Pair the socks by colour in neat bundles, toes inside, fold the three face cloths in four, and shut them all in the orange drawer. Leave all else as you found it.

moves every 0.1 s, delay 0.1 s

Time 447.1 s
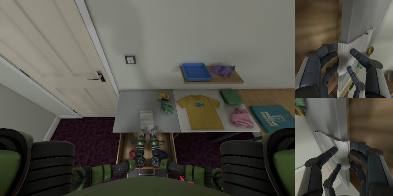C554 R509722315487563576501577436031t500476645i512523647m488523646e583650237 L490722315511563577499423564030t500524645i512477647m488477647e417651239 E500555

hold
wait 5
R500500501 L499500500
R500500502 L499500501
R500499503500501500500 L499499503
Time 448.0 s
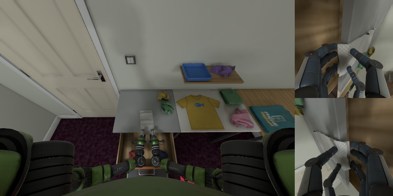C554 R509722315486564576501577436031t500476645i512523647m488523646e583650237 L490722315511564576499423564030t500524645i512477647m488477647e417651239 E500555

R500499504 L500498504
R500497504 L500497504
R500496503 L500495503
R500494502 L500494501
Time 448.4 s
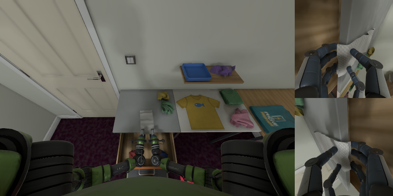C554 R509721316487564576501577436031t500476645i512523647m488523646e582650236 L490721316511564576499423564030t500524645i512477647m488477647e417651238 E500555

R500493501 L500493500
R500493500 L500493500
R500493499 L500493500
R500494499 L500494500
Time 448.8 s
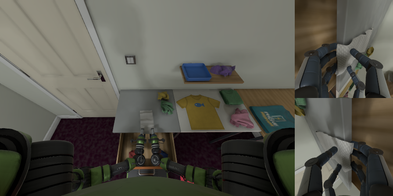C554 R509719317487564576500577436031t500476645i512523647m488523646e583650235 L490720316511564576499423564030t500524645i512477647m488477647e416651237 E500555

hold
hold
hold
hold
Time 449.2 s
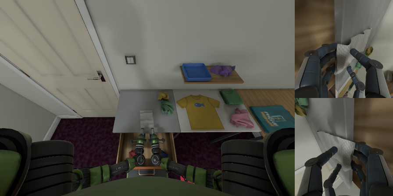C554 R509718317487564576501577436031t500476645i512523647m488523646e584650235 L490718316511564576499423564030t500524645i512477647m488477647e416650237 E500555

R500499499t500505500i500494500m500495500 L500499498
L500499497
R500499498t500505500 L500499495
R500498497t500505500i500499499m500495500 L500499493
R500498496t500505500i500500499m500495500 L501499492
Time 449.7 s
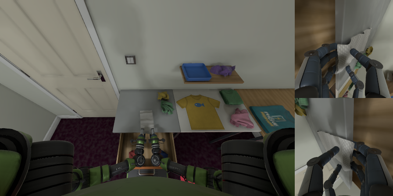C554 R509718316487564576501577436021t500481645i512520647m488519646e584650235 L490718315511564576499423564030t500524645i512477647m488477647e415650238 E500555

R501498496t500505500m500495500 L501500491
R501498496t500505500m500495500 L500501492
R500498496t500505500m500495500 L500503493
R500497496t500505500m500495500 L500505495
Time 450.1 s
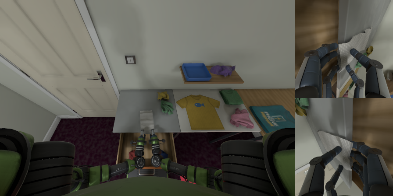C554 R509717315487564576500577436013t500487645i512521646m488513647e585649236 L490718313511564576499423564030t500524645i512477647m488477647e414650239 E500555

R500497497t500505500m500495500 L500506497
R500497498t500505500m500495500 L500506499
R500498498t500505500m500495500 L500505499
Rt500505500m500495500
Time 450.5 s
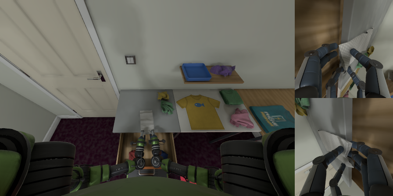C554 R509716314487564576501577436005t500493646i512521646m488508647e586649236 L490720312511564576499423564030t500524645i512477647m488477647e415650240 E500555

Rt500505500m500494500
Rt500506499m500494499
Rt500507497i500496499m500494497
Rt500518490i500486496m500484492
Rt500528481i500478491m500475486
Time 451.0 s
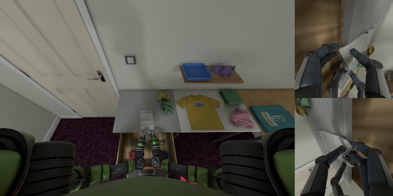C554 R509716314487564576501577436001t500495646i512519646m488507648e586649236 L490720312511564576499423564030t500524645i512477647m488477647e415650240 E500555

Rt500530479i500478490m500472484
Ri500482492
Rt500528480
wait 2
L501500501500500499500
L501500502
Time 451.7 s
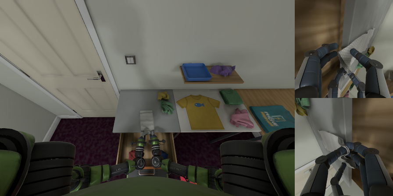C554 R509716314487564576501577436000t500498644i512511643m488507648e586649236 L490720312511564576499423564030t500524645i512477647m488477647e415650240 E500555

L502500504
L503500505500501499500
L504499506
L503498505
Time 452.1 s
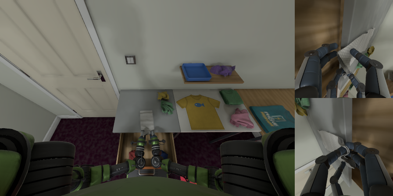C554 R509716314487564576501577436000t500498644i512511643m488507648e586649236 L491721313512564576499423564030t500524645i512477647m488477647e416651239 E500555

L502495503
L501494502
L500494501
L500495500
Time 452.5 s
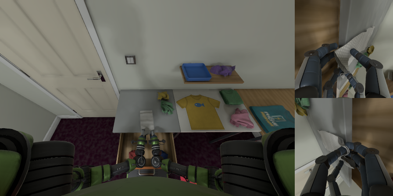C554 R509716314487564576501577436000t500498644i512511643m488507648e586649236 L492719314513564576499423564030t500524645i512477647m488477647e416651239 E500555

hold
L500498499
hold
hold
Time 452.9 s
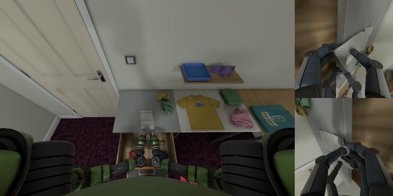C554 R509716314487564576501577436000t500498644i512511643m488507648e586649236 L492718314513564576499423564030t500524645i512477647m488477647e415650238 E500555

hold
Lt500495500i500505500m500506500
L500499499
L500499497t500495500i500505500
L500498496t500495500i500505500m500506500
L500498496500501500500t500495500i500505500m500506500
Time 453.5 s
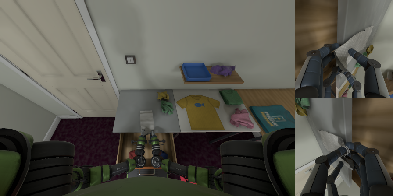C554 R509716314487564576501577436000t500498644i512511643m488507648e586649236 L492718314513564576499423564020t500519645i512481647m488482647e415650239 E500555

L500498496t500495500i500505500m500506500
L500498496t500495500i500505500m500506500
L500498496t500495500i500505500m500506500
L500498497t500495500i500505500m500506500
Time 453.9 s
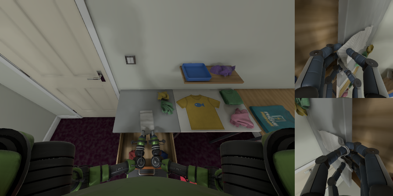C554 R509716314487564576501577436000t500498644i512511643m488507648e586649236 L492717313514564576499423564007t500513645i512488647m488489647e414650239 E500555

L499498498t500495500i500505500m500506500
Lt500495500i500506500m500506500
Lt500495500i500506500m500506500
Lt500494500i500506500m500506499
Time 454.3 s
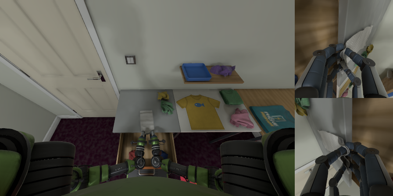C554 R509716314487564576501577436000t500498644i512511643m488507648e586649236 L492717312514564576499423564000t500509646i512493648m488494648e413650239 E500555

Lt500498499i500507499
Lt500492496i500507497m500509496
Lt500480489i500517492m500518491
Lt500469481i500524486m500526485
Lt500467479i500526485m500528484
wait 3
R500494499498500500500 L500494499497500500500
R501487498495499500500 L500486499495500500500
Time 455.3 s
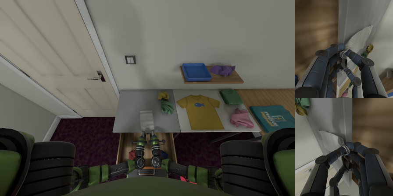C554 R509716314487564576501576436000t500498644i512511643m488507648e586649236 L492717312514564576499423564000t500507646i512495647m488497647e413650239 E500555

R501478496491499500500 L499476498490499500500
R501470495486499500500 L499468498486499500500
R500462496483499501500 L499461499483500500500
R500458499481499501500 L499457501481500500500
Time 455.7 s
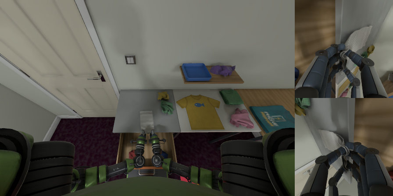C554 R509711313487570570501571429000t500498644i512511643m488507648e590647234 L491711312513571570499430571000t500507646i512495647m488497647e410648237 E500555

R499455502481500500500 L499455504481500499500
R499454505481500500500 L499453506481500499500
R499453506481500500500t500527481 L499453507481500499500
R499453508481500500500 L499453508481501499500
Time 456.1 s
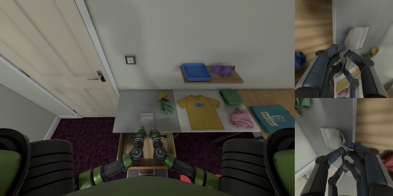C554 R509698313486584553501554416000t500498644i512511643m488507648e591645227 L491698313513584553498447585000t500507646i512495647m488497647e409647230 E500555

R499454509481499500500 L499454509481501500500
R499454510482499500500 L499454510482501500500
R499455510482499500500 L499454510482501500500
R499455509482499500500 L499455509483501500500
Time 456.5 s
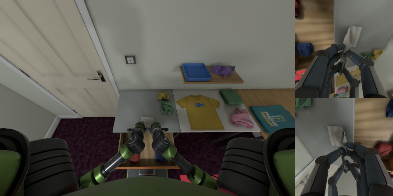C554 R509683315486593534500535406000t500498644i512511643m488507648e581648224 L491683315513593534498466594000t500507645i512495647m488497647e417649227 E500555

R500456506483499500500 L499456507483501500500
R500458502484499499500 L499459503484501500500
R500468495486499499500 L500468496486501500500
R500481489488499499500 L500481489489500500500
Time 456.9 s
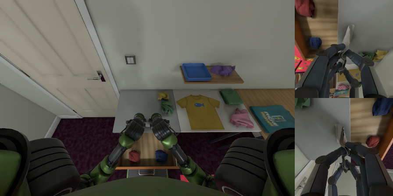C554 R509668317486598514501514401000t500498644i512511643m488507648e565654234 L491668317514598513499487599000t500507645i512495647m488497647e433654235 E500555

R501500484 L500499484493500500500
R501516482496500500500 L500515482
R501529486 L500529486
R500536493 L500536493
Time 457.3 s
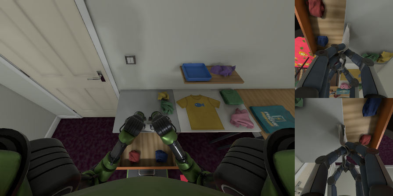C554 R509668312486599505502505400000t500498644i512511644m488507648e567653232 L491668312514599505499495600000t500507645i512495647m488497647e432653234 E500555

R500539500 L499539499
R500538503 L499538503
R501532504 L499532504
R501525503 L500525503
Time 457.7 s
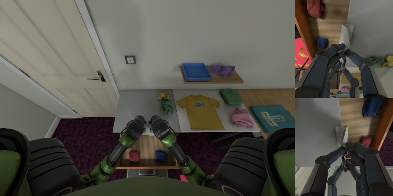C554 R508678312486599505502505400000t500498644i512511644m488507648e569652230 L491678312514599505499495600000t500507645i512495647m488497647e429653231 E500555

R501516501 L500516501
hold
hold
hold
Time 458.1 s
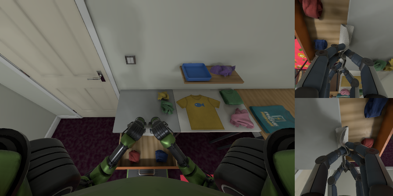C554 R509685313486599505502505400000t500498644i512511644m488507648e570652228 L491685312514599505499495600000t500507645i512495647m488497647e428652230 E500555

R500500500
hold
hold
R500499493 L500499493499500500500
R500498486 L500498486
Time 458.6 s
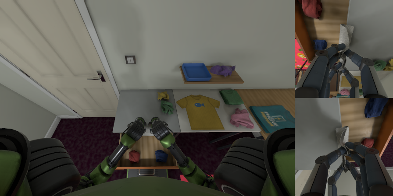C554 R509685312486599505502505400000t500498644i512511644m488507648e570652228 L491685312514599505499495600000t500507645i512495647m488497647e428652230 E500555

R501497476499500500500 L500497477499500500500
R501497469498500500500 L500496470498500500500
R501496464497501500500 L500496463
R500496460 L500495460497500500500
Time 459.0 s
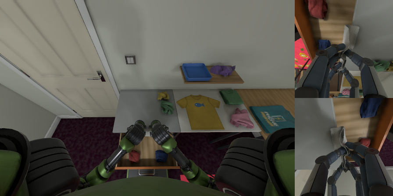C554 R509684304486599504501504400000t500498644i512511644m488507648e576650225 L491684304514599504499497600000t500507645i512495647m488497647e422650227 E500555

R500496458497501500500 L500496458497500500500
R500497457497500500500 L500496457497500500500
R501498457 L501497456
R501499457 L501498456
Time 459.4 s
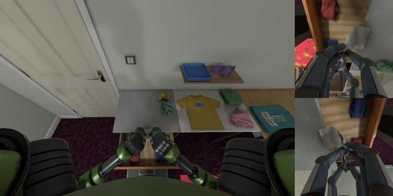C554 R509683290486599501501501400000t500498644i512511644m488507648e587647226 L491683290514599501499499600000t500507645i512495647m488497647e412648229 E500555

R501499457499500500500 L500500456
R501501457 L500500457499500500500
R501501459 L500501459
R500502463 L500501463
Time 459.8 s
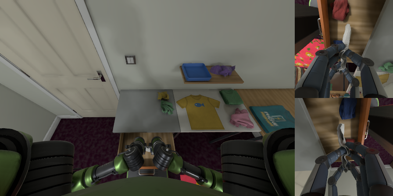C554 R509683276486599501501501400000t500498644i512511644m488507648e598643235 L491683276514599501499499600000t500507645i512495647m488497647e402645237 E500555

R501501469 L500501469
R500501475 L500501475
R501501484 L500500484
hold
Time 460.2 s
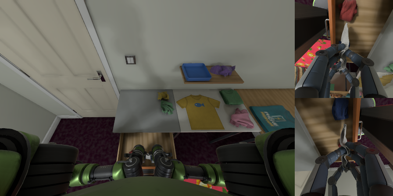C554 R509683268486599501501501400000t500498644i512511644m488507648e601642245 L491683267514599500499500600000t500507645i512495647m488497647e400644246 E500555

hold
R500500498 L500500498
hold
hold
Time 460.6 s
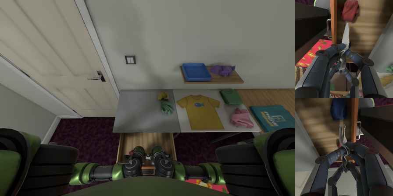C554 R509684267486599500501501400000t500498644i512511644m488507648e602642245 L492683266514599500499500600000t500507645i512495647m488497647e400644246 E500555

hold
hold
hold
hold
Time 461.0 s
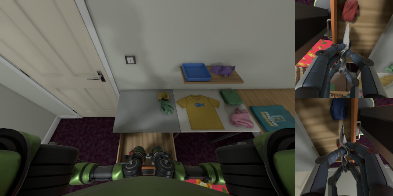C554 R509684267486599500501500400000t500498644i512511644m488507648e602642245 L492683266514599500499500600000t500507645i512495647m488497647e400644246 E500555

hold
hold
hold
hold
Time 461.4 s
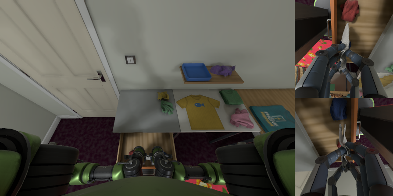C554 R509684267486599500501500400000t500498644i512511644m488507648e601642245 L492683266514599500499500600000t500507645i512495647m488497647e400644246 E500555

hold
hold
hold
hold
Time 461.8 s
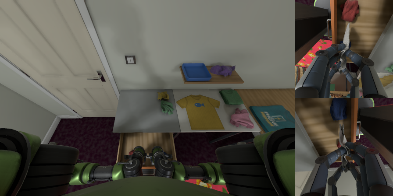C554 R509684267486599500501500400000t500498644i512511644m488507648e601642245 L492683266514599500499500600000t500507645i512495647m488497647e400644246 E500555

hold
hold
hold
R500500505 L499500505
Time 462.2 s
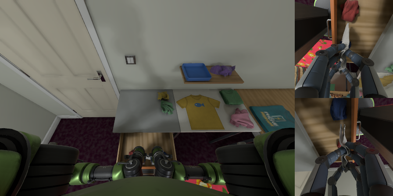C554 R509684267486599500501500400000t500498644i512511644m488507648e602642245 L492683266514599500499500600000t500507645i512495647m488497647e400644246 E500555

R500500510 L499500510
R500500517 L499501517
R500501521 L500501522501500500500
R500501526501500500500 L500501526
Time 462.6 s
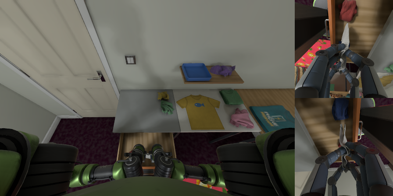C554 R509684270486599500501500400000t500498644i512511644m488507648e601643242 L491684270514599500499500600000t500507645i512495647m488497647e400644243 E500555

R500501529 L500501529
R500501531502500500500 L499501531502500500500
R500501532 L499501532
R500501533 L499501533
